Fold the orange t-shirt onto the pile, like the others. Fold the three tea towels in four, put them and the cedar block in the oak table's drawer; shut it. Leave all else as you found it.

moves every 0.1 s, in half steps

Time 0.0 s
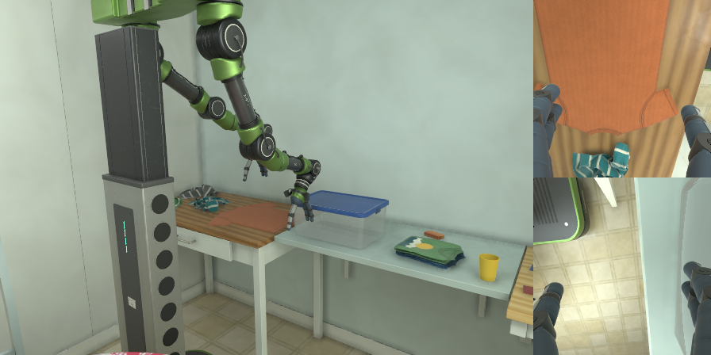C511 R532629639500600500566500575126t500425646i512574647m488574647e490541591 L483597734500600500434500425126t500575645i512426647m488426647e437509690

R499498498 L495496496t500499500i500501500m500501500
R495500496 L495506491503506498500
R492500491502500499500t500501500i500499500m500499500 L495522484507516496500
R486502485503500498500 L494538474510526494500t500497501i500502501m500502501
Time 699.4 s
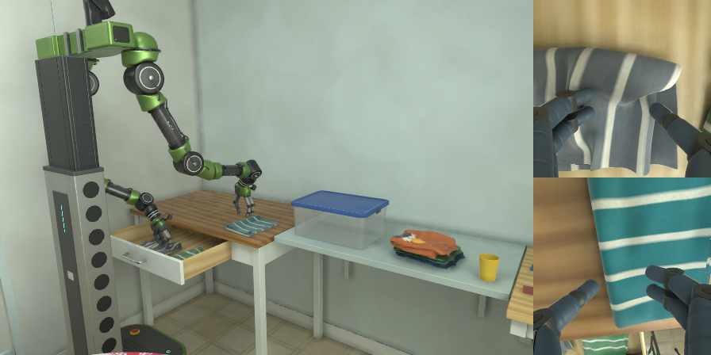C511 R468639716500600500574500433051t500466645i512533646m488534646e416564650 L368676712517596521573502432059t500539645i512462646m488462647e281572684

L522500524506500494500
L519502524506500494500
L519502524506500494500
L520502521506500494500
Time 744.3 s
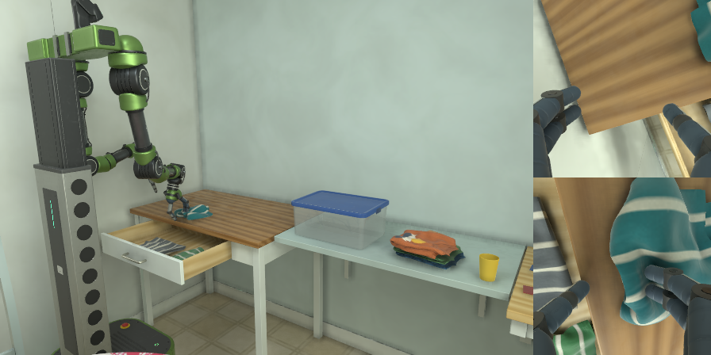C511 R382648747521594526559466573060t500455645i512533646m488533646e370570661 L337616786512590542538535414090t500554645i512448646m488447647e280573705

R500454500t500508501
R501458497500502500500t500504500
R502460499502512503500t500512500
R504462500504522507500t500503500i500499500m500499500
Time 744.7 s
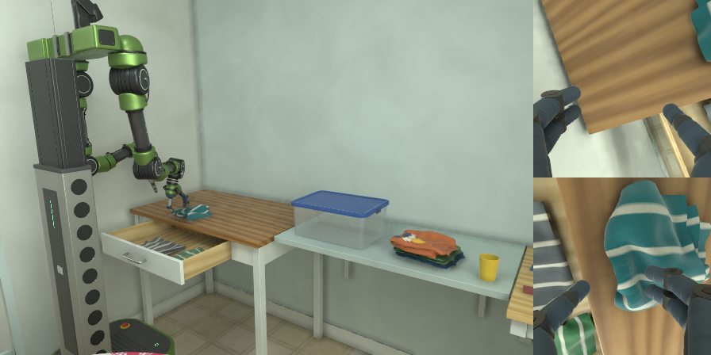C511 R382640747521594527560466572059t500456645i512533646m488533646e370570660 L337616786512590542538535414090t500554645i512448646m488447647e280573705

R507464500503530510500t500507499i500494499m500494499
R513464502504534511500t500503500i500499500m500499500
R515464502504534511500t500505500
R519466505504536511500t500505501 L502500499t500497500i500502500m500502500
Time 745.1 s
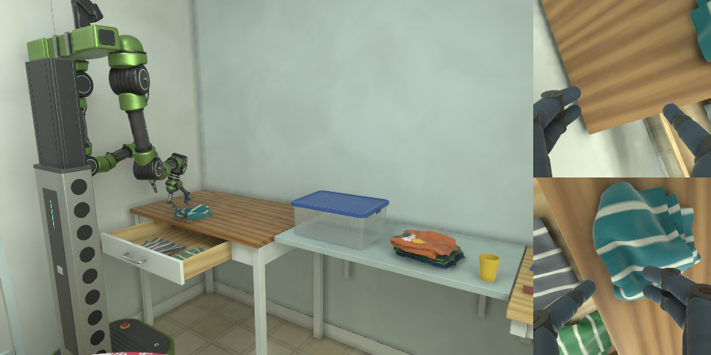C511 R384634748520595525574468559051t500463645i512531646m488531646e371571659 L337616786512590542538535414090t500554645i512448646m488447647e280573705

R522468506504536511500t500502500i500499500m500499500 L514502501496496498500t500492500i500506500m500505500
R524470504506536510500t500509498i500493499m500493499 L530506503492492495500t500496500i500504500m500503500
R528470504506534510500t500502500i500501500m500501500 L543510505490490494500t500495500i500504500m500503500
R528474504506534510500t500500501i500501500m500501500 L548514506490490494500t500488500i500510500m500510500
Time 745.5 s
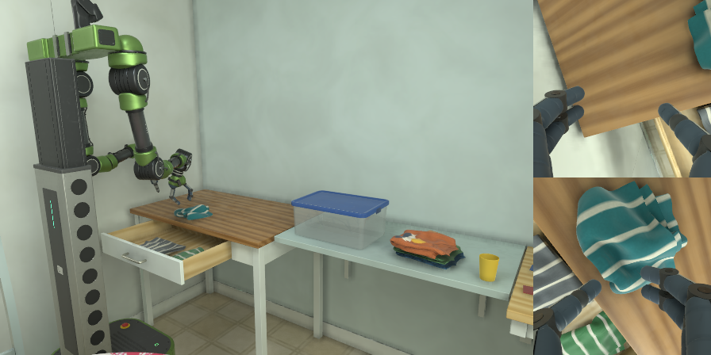C511 R387629749520595524586472542041t500469645i512528646m488528646e372571659 L341617787512591539541531414081t500549645i512452646m488450647e282573707

R531476505504534511500t500498501i500504501m500503501 L548514506489490493500t500498500i500502500m500501500
R531480505504536511500i500501500 L547514505489490493500t500490500i500508500m500508500
R531486505504536511500 L545512506489488493500t500502500i500500501m500502500
R528490504504536511500 L544512504489488493500t500499500i500503500m500504500
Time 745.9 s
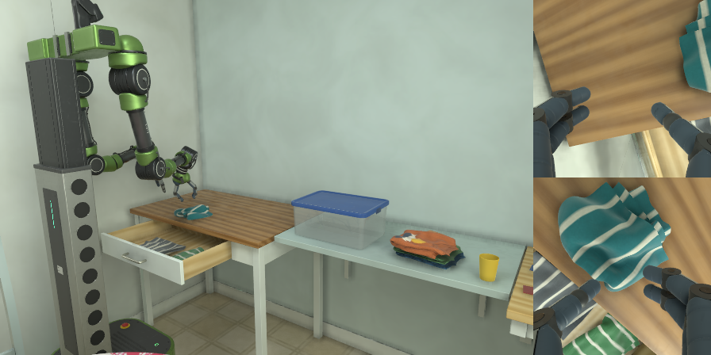C511 R392626750518596522594477523046t500467646i512531646m488531647e374570659 L349620788513593534547524415065t500540645i512459647m488457647e285573712

R528494504503534510500 L544514504489488493500m500502500
R528498504503534510500t500501500m500499500 L545514501489490493500t500497500i500504500m500504500
R530500503502534508500 L545514501489490493500t500496500i500502500m500503500
R530502503502536508500 L545514501489490493500t500488498i500508499m500508499
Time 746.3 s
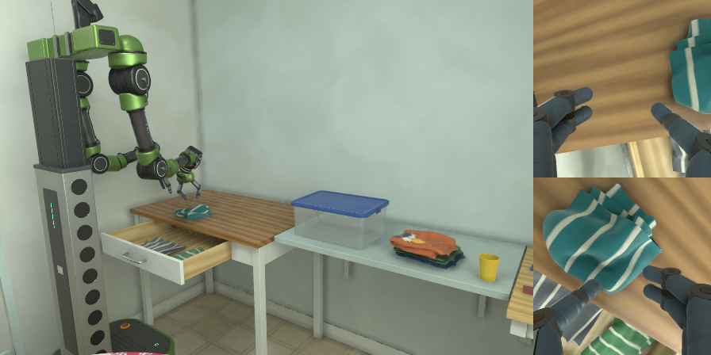C511 R397625751517596520598482504045t500468646i512530646m488531647e375570659 L356623789515595529553517417062t500540645i512461647m488460647e289572717

R531502500502536508500t500501500 L542514500490488494500t500498500i500501500m500501500
R531504500503534510500m500499500 L541516499492490498500t500491499i500508499m500508499
R533506501503534510500t500501500i500499501 L541516499493490500500t500502501i500501500m500502500
R533508501502534508500i500500501 L543516498491490501500t500500501i500503500m500503500
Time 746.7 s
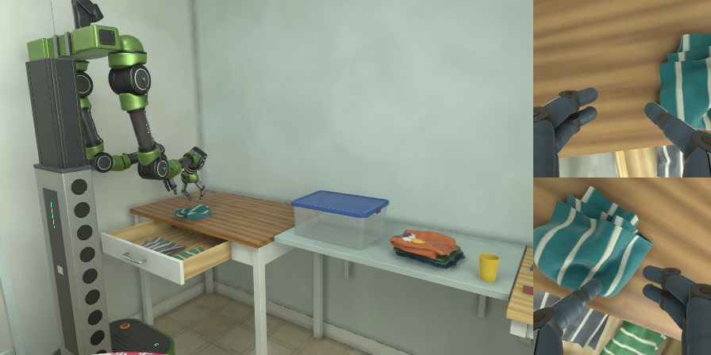C511 R402626751515597518598488484044t500469646i512530646m488530647e377570659 L363625789515596525559511420049t500532645i512466646m488466646e292571721

R536510502502536508500t500501500i500499500 L543516498491490501500
R536512502501536509500m500499500 L542516496491490501500t500499500i500502500m500502500
R538516501501536509500t500501500i500498500 L539516495491490501500t500493499i500504500m500505500
R538516501502534508500i500499500 L541516494491492501500t500496500i500503500m500503500
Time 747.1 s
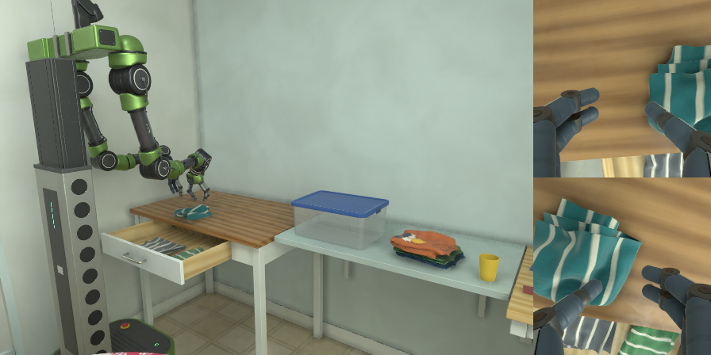C511 R408628752514598516593493464043t500470646i512529647m488529647e378570659 L371628789513597520563508423048t500533645i512468646m488468646e297570724

R539520500502534508500t500501500 L541516494491492501500t500494499i500504500m500504500
R540522501502534508500t500501500i500499500m500499500 L539516495491490501500t500488497i500510498m500510498
R540526501503534510500 L538518494491490501500t500497500i500502500m500503500
R539526500502534508500 L535518493493490500500t500503501m500500501
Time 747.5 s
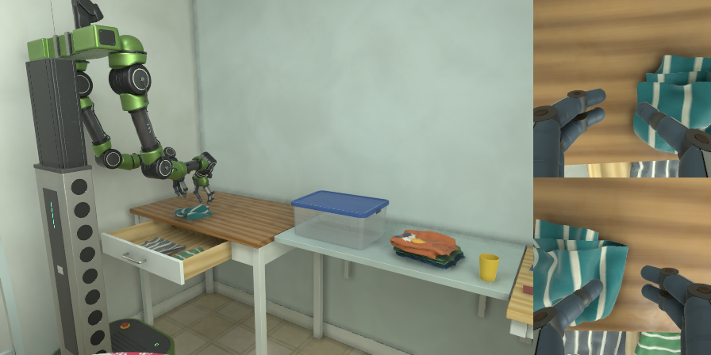C511 R415632752512598514585498447041t500470646i512528647m488528647e380569660 L377631788511598516567504426031t500523644i512475645m488475646e301568728

R527520498501524506500 L525512495m500497501
R515510498 L514506496497496499500
hold
hold
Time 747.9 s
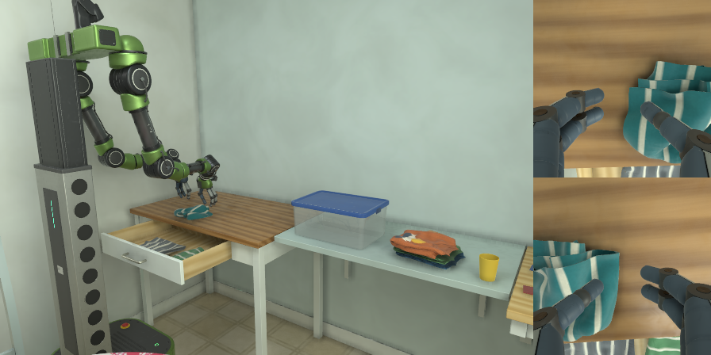C511 R419635752510599514579500438041t500471646i512528647m488528647e382569660 L381633787511598514570503428039t500529645i512472646m488472647e303567730

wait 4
R497498499
hold
hold
R494518513496500505500t500503499i500498499m500497499 L499512498498496504500t500498499i500501500m500502499
R489538525491500508500t500509498i500493499m500493499 L502524499495492508500t500492498i500505499m500506499
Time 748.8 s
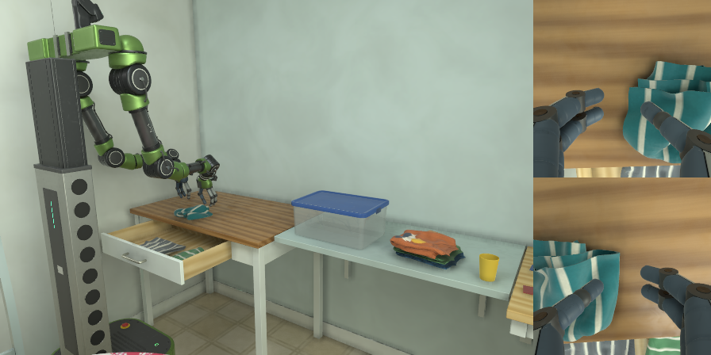C511 R419635752511599514579500438040t500471646i512528647m488528647e382569661 L381633787511598514570502428040t500529645i512472646m488472647e304567730

R487552533487500513500t500504499i500497499m500497499 L504534500493490511500t500497500i500502500m500503500
R488554531485500514500t500510497i500492498m500492498 L505538501492488514500t500490498i500508499m500508499
R491548524485500514500t500500501i500500501m500499500 L503536501492488514500t500499500i500501500m500501500
R493540516487500513500t500508498i500494499m500493499 L504532500491488512500t500491498i500507499m500507499
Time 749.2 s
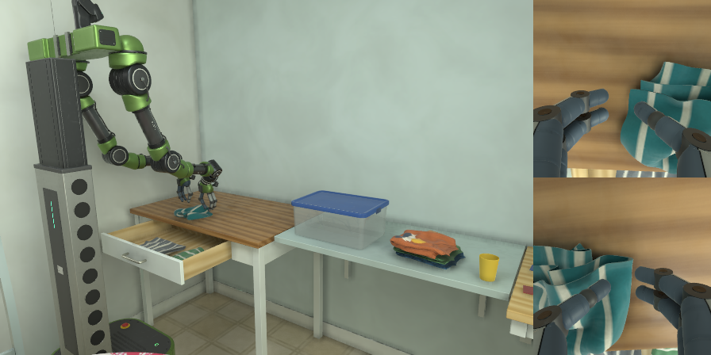C511 R417643757504600506579501438026t500479643i512522645m488522645e387564672 L381639787504599510573504432027t500522644i512477646m488478646e308565733

R495534508492500510500t500496502i500501501m500502501 L503530498491488512500t500503502i500499501m500498501
R496530500i500501501m500502501 L503526498493488511500
R499526498 L501524497
R498522497 L501522497498496504500
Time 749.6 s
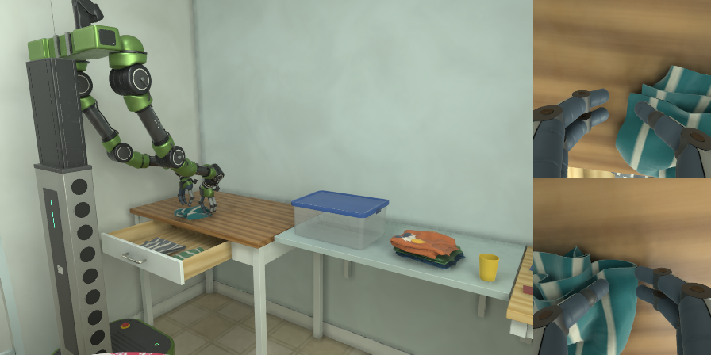C511 R416650759499600501578502438028t500477645i512522646m488522646e390561677 L382645787495600505578507438028t500523646i512477646m488478647e312562737

R499516498 L501520497
R499510498 L501518497
R499508498 L501516497
Ri500499500 L501516497
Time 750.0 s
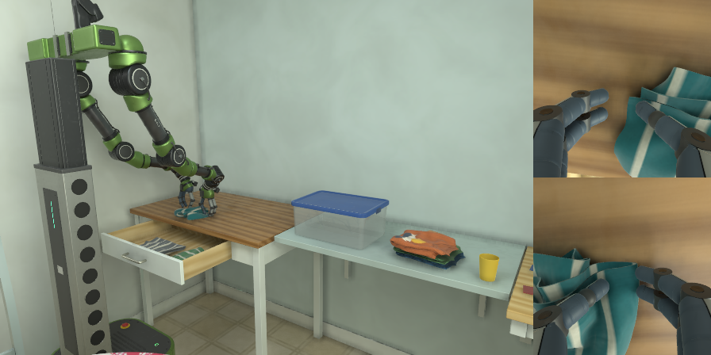C511 R416651759498600502579502438029t500477645i512523647m488523646e391560679 L382648787495600504578507438029t500524646i512477646m488477647e314561738

Rt500508498i500492498m500493498 L501514497
R499506498t500518494i500484495m500485496 L500514500
R497506499t500525489i500480492m500480493 L500512500
Rt500521491i500483494m500483494 L499510498
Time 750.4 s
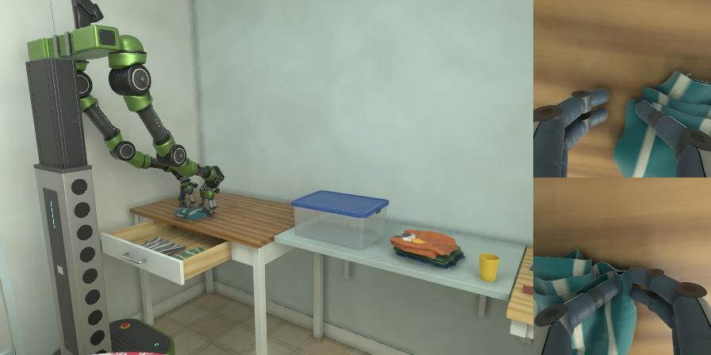C511 R416652759498600502578502438002t500492640i512510643m488511643e392560679 L382651787495600504578507438029t500523646i512477646m488477647e315560739

R496500500500500500500i500488496m500488496 Lt500501500
R496498500t500509497
R494498501t500511496i500489497m500490497 L496506498t500502500
Ri500489496m500489496 Lt500503501
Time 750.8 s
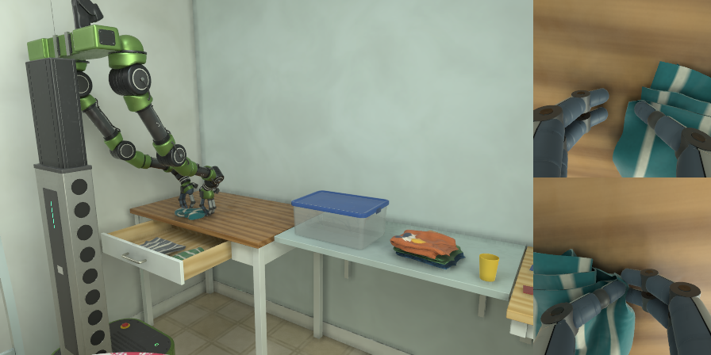C511 R415652759498600502578502438000t500495639i512508643m488508643e391559679 L383651787496600504578506438028t500522645i512477646m488477647e315560740

R494500501t500512494i500488495m500488495
R494500501501500502500t500513494i500487495m500487495
Lt500504501
R495498503
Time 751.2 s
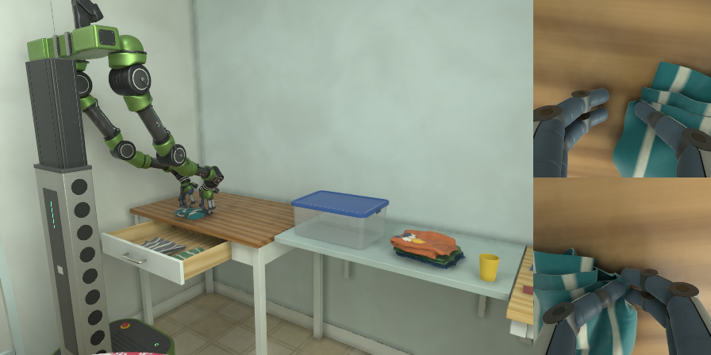C511 R415652760498600502578503438000t500495640i512507644m488508644e391559680 L383651787496600504578506438028t500523645i512477646m488477647e315560740

Rt500514493i500486494m500486494 Lt500504502
R497496502
Ri500485493 Lt500504502
R497498499t500515492
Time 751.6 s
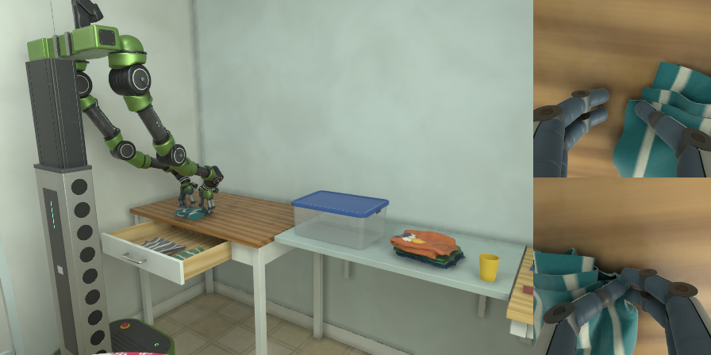C511 R414652760497600502578503438000t500495641i512507644m488507644e391559680 L382651787496600504578506438029t500523646i512477646m488477647e315560740

hold
hold
L493504500
L489506502t500505501
L483506503
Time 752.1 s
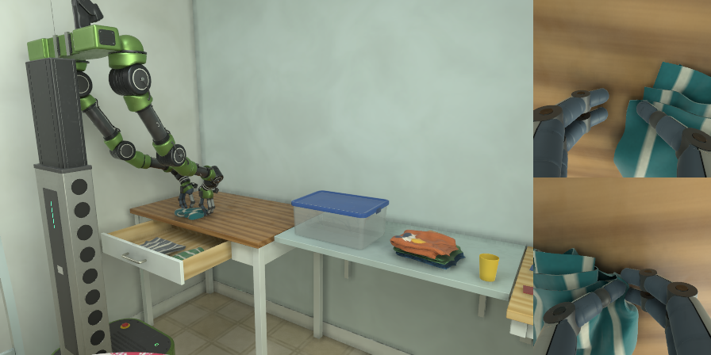C511 R414652760497600502578503438000t500495641i512507644m488507644e391559680 L382651788496600504578506438031t500526646i512477646m488477647e315560740

L480506505
L476506507
L472506508t500499500
L470506509t500498500
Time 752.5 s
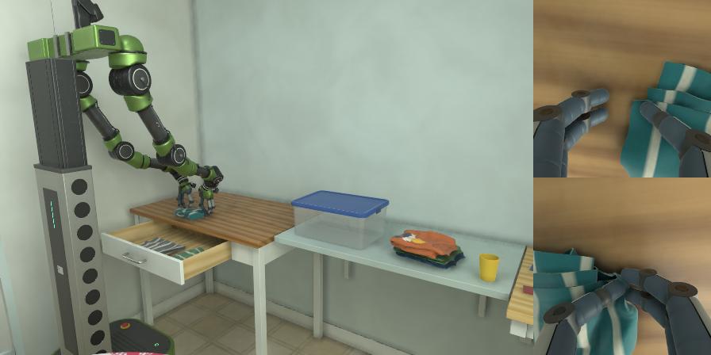C511 R414652760497600502578503438000t500495641i512507644m488507644e391559680 L379651789496600504578506438034t500529646i512477646m488477647e313561739

L472506508t500497500
L475506508t500496500
L478506506t500495500
L481506504
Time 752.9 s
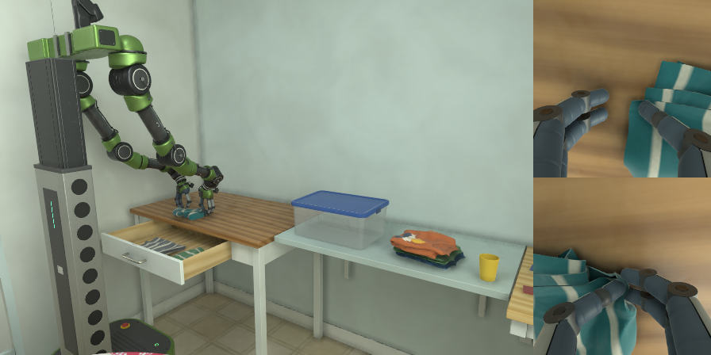C511 R414652760497600502578503438000t500495641i512507644m488507644e391559680 L376651790496600504578506438032t500527646i512477646m488477647e311561739

L485504502t500495500
L490498499
L494488494t500495499
L502474487
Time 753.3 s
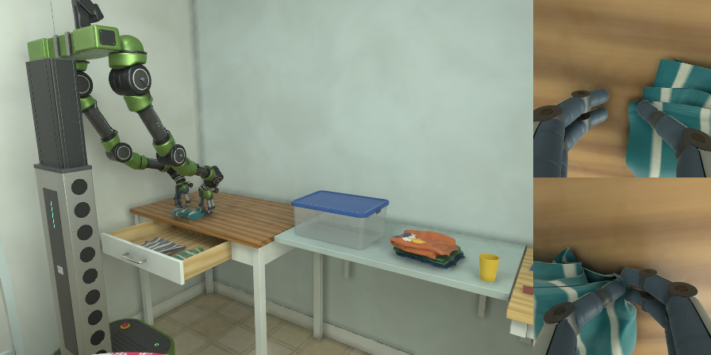C511 R414652760497600502578503438000t500495641i512507644m488507644e391559680 L375650790495600504578506438030t500525646i512477646m488477647e310562739

L508464481
L510464478501500502500
L511472479
L508482486t500501500
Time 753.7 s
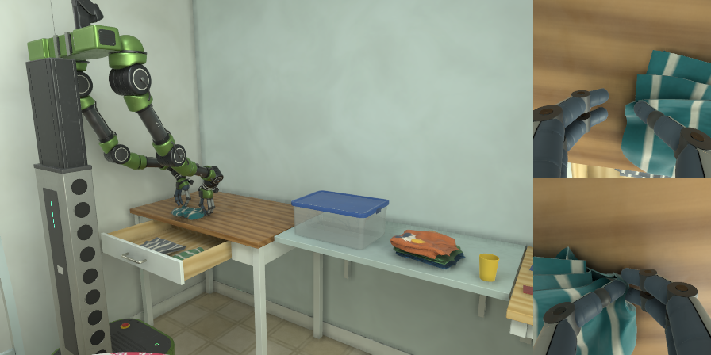C511 R414652760497600502578503438000t500495641i512507644m488507644e391560680 L377645787495600505578507438027t500522645i512477646m488477647e309564735

Lt500502500
hold
hold
Lt500501500
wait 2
L514500492499500498500m500501500
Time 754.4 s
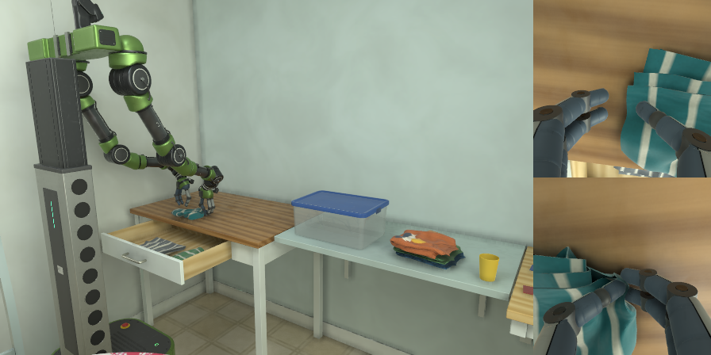C511 R414652760497600502578503438000t500495641i512507644m488507644e391560680 L377644787495600504578507438030t500524645i512477646m488477647e309564735

L527502486t500494499i500504499m500504499
L535506484498500497500t500497500i500503500m500503500
L531510486t500493498i500505499m500505499
L524514490t500500501i500501500m500501500
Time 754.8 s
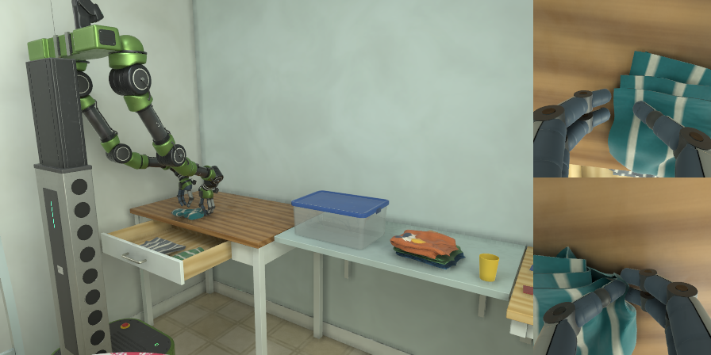C511 R414652760497600502578503438000t500495641i512507644m488507644e391560680 L382645785496600503578505438023t500520645i512480646m488480646e311563736

L516518492499500498500t500495499i500504499m500504499
L510522494t500502501i500499501m500499501
L507522496i500500501m500499501
L502520496t500502501
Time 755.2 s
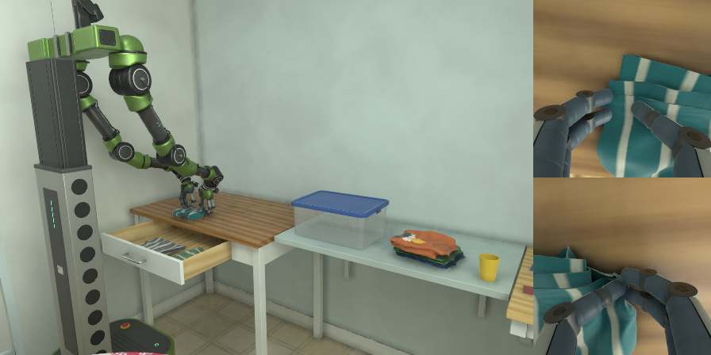C511 R414652760497600502578503438000t500495641i512507644m488507644e391560680 L384649784496600503578505438021t500519645i512481646m488481647e314561737

L501514497
L499508498
hold
Lt500501500
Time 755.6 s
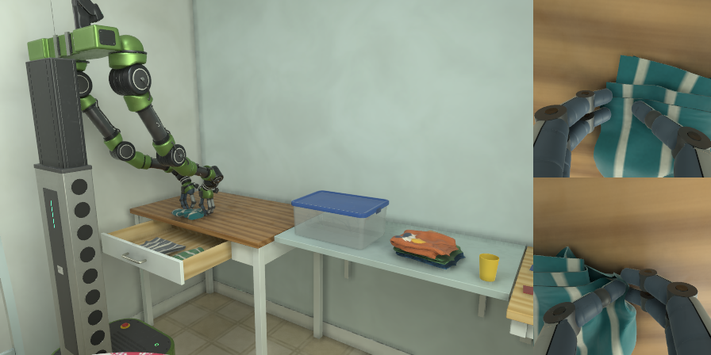C511 R414652760497600502578503438000t500495641i512507644m488507644e391559680 L385650784497600503578504438021t500519645i512481647m488481647e315560738

hold
hold
L498504501493500500500
L498504501486500499500i500501500m500501500
Lt500492497i500508497m500508497
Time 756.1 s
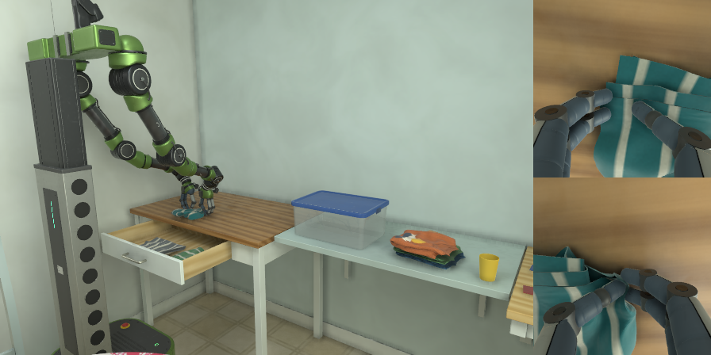C511 R414652760497600502578503438000t500495641i512507644m488507644e391559680 L385651784497600500578502438021t500519645i512481647m488481647e316559740

L499502498t500483493i500515494m500516494
L500502496t500476489i500520492m500520492
L501500495498500501500m500516494
Rm500486493 L501498495t500488494i500510496m500511496
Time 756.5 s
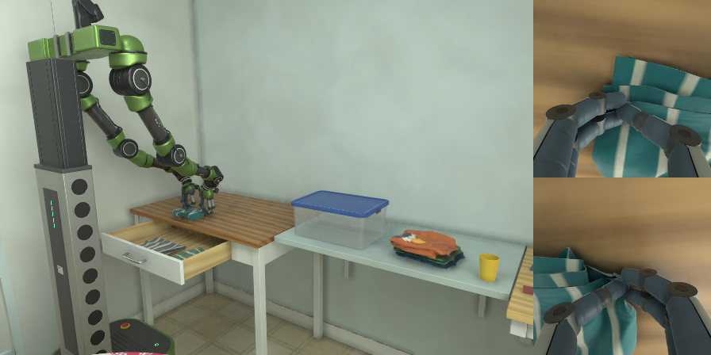C511 R414652760497600502578503438000t500495641i512507644m488507644e391560680 L385651784497600496578500438000t500502638i512496641m488496641e317558742

L501498495t500491496i500509497
Lt500493498i500507498m500507498
Lt500513507i500491505m500491505
Lt500510507i500493505m500493505
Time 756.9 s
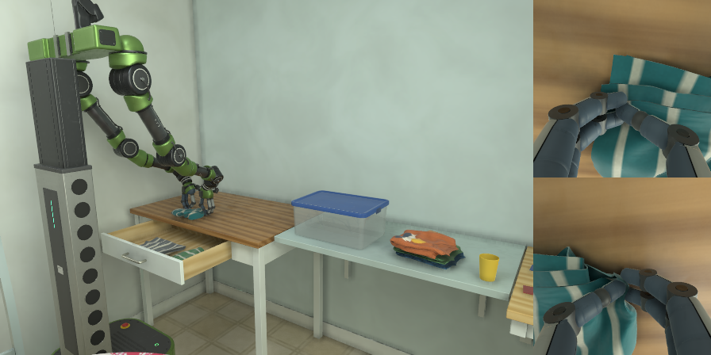C511 R414652760497600502578503438000t500495641i512507644m488507644e391560680 L385651783497600496578500438000t500503640i512496643m488496643e318557742

Lt500505503i500497502m500497502
L497498499t500503502i500496502m500496502
Lt500497499i500502499m500503499
Lt500489495i500509497m500509497
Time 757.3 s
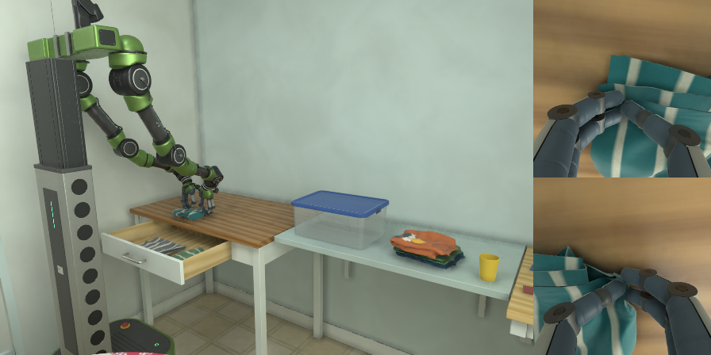C511 R414652760497600502578503438000t500495641i512507644m488507644e391560680 L385651784497600496578500438000t500508643i512493645m488494645e318557742

Lt500481489i500515493m500516493
L497498499t500482489i500515493m500515492
Lm500514493
Lt500485492
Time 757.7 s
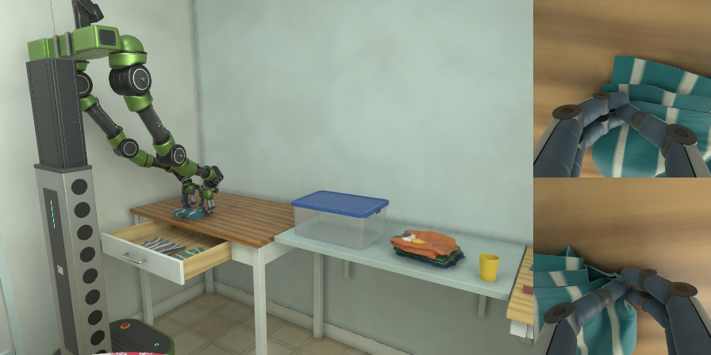C511 R414652760497600502578503438000t500495641i512507644m488507644e391560680 L385651784497600496578500438000t500502640i512498643m488498643e318557742

hold
R499496498 L499496498
R499492498 L498490497i500512494
R499484498502500499500 L498484497502500499500i500513494
R500476496504500495500 L496476498505500497500
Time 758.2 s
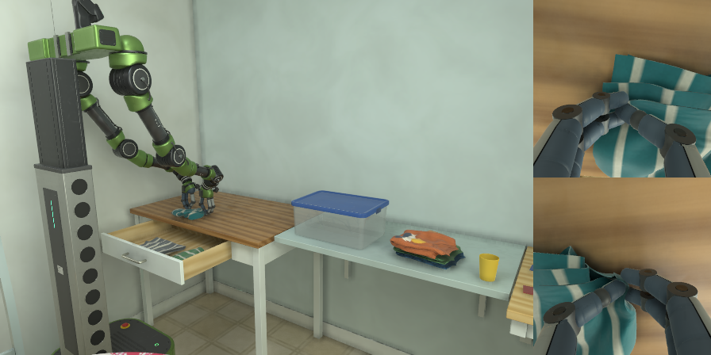C511 R414651760498600502578503438000t500495641i512507644m488507644e391560679 L385650784497600496578500438000t500501641i512498644m488498644e317558741

R501468495509500492500 L496470498509500492500
R504460491513500490500 L496462498511500491500t500485491m500513493
R504454491514500489500 L496454498514500489500
R504448491516500488500 L496446498516500488500
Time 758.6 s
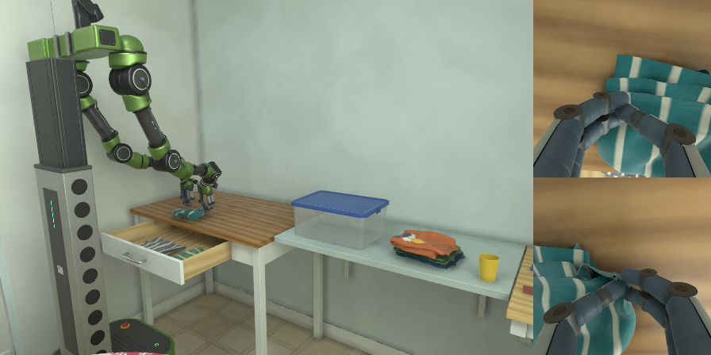C511 R415644759503600509579503438000t500495641i512507644m488507644e387564672 L385643784502600503578500438000t500501641i512498644m488498644e312563736

R503452493514500489500 L496452498516500488500
L496468498i500513493
hold
R499496498 Lt500490495i500509496m500509496
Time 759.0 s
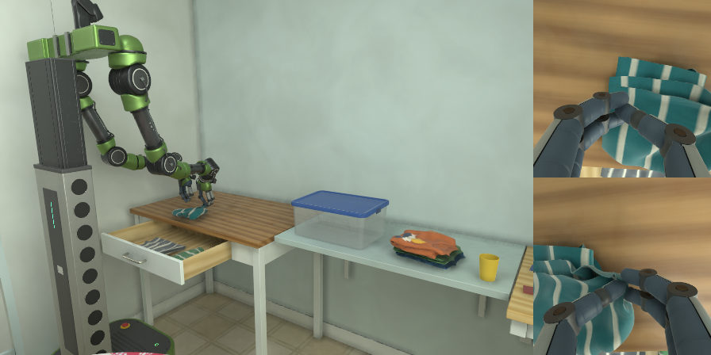C511 R416639759507599514579503438000t500495641i512507644m488507644e384567666 L385638784506599508578500438000t500501641i512498644m488498644e307566731

Lt500496498i500504498m500504498
Lt500502501i500499500m500499500
L500498500t500505502i500497501m500497501
R500494496 L502500508504498502500t500505502i500495501m500496501
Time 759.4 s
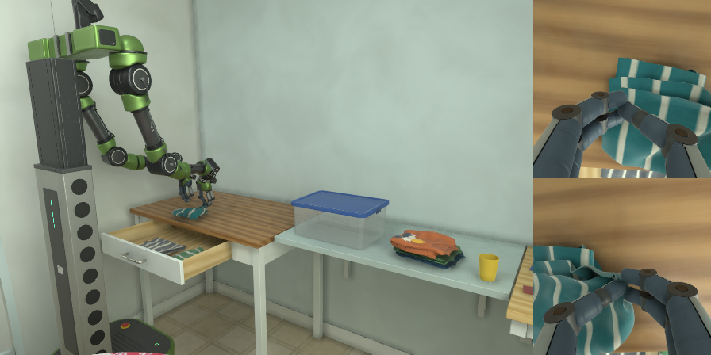C511 R416639759507599514579503438000t500495641i512507644m488507644e384567666 L385639784506599508578500438000t500505642i512496645m488496645e307566731

R501490495 L509506518509498507500t500509503i500492502m500492502
R502488492 L513510525512498509500t500511502i500489502m500489502
R502488492 L514512527513498511500t500508502
R499488491 L513514522513498511500t500508501i500491501m500491501
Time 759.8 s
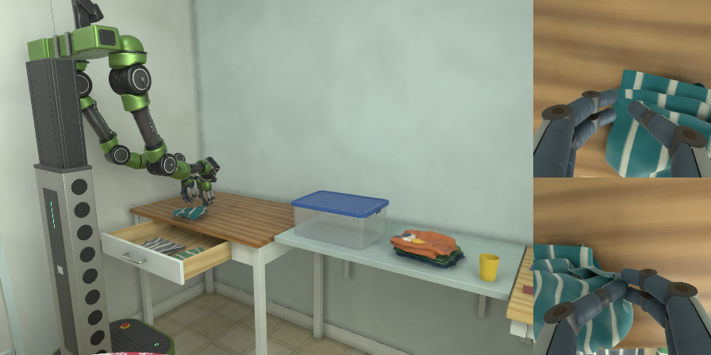C511 R416638758507599514579503438000t500495641i512507644m488507644e383567665 L387640788501599514579508439012t500515645i512486647m488486647e310564733

R496488489 L514514520512498509500i500495500m500495500
R495486487 L512518516t500505500i500496500m500496500
R495486487 L511520514t500504500i500497500m500497500
R494484490 L509524511503500501500i500497500m500497500
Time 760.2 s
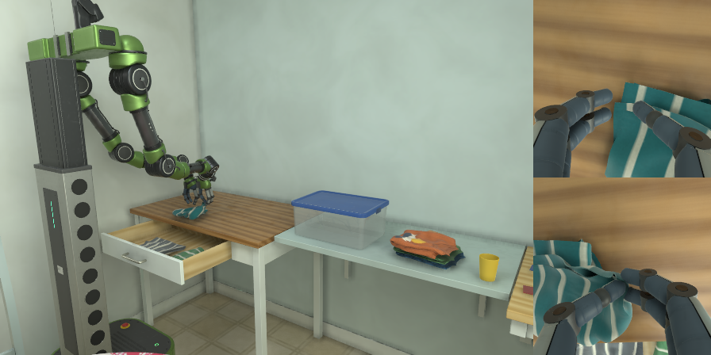C511 R415636756507599514579503438000t500495641i512507644m488507644e382568663 L389644791498598519579513440023t500521645i512481647m488481647e314562735

R494484490 L511526510t500504500i500496500m500496500
R491486489 L507526508
R490486487 L505524504t500502500
R487484487502500499500 L501520502
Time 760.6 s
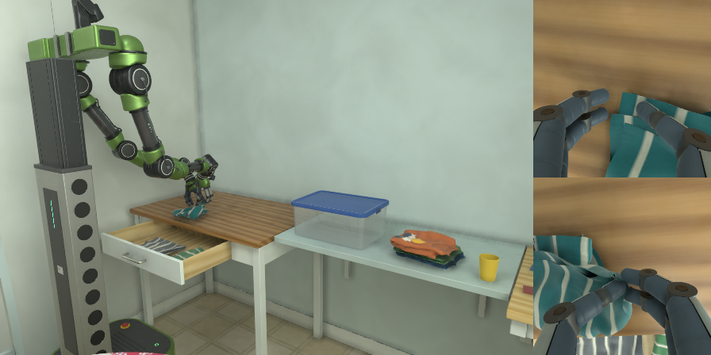C511 R414634755507599514579503438000t500495641i512507644m488507644e381569661 L390648793498598519579514440030t500524645i512477647m488478647e317559738

R487482487 L499518498
R485480486503500498500 L500514500
R484480484 L499512498
R481478484502500496500
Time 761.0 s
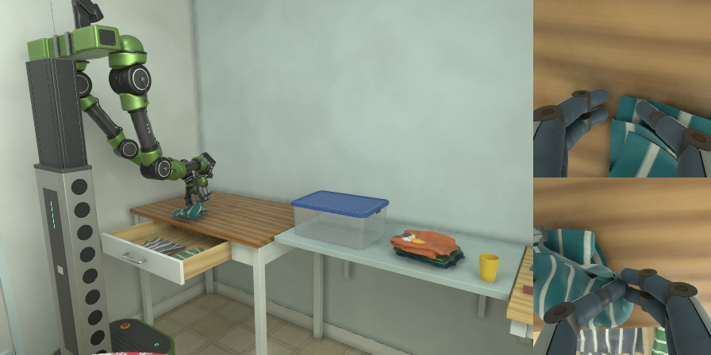C511 R412630752508598516579503438000t500495641i512507644m488507644e379570658 L391650793498598520579514440029t500523645i512477647m488477647e319558740

R478480483502500496500
R475482482
R475482482503500498500
R475486482 Lt500502501
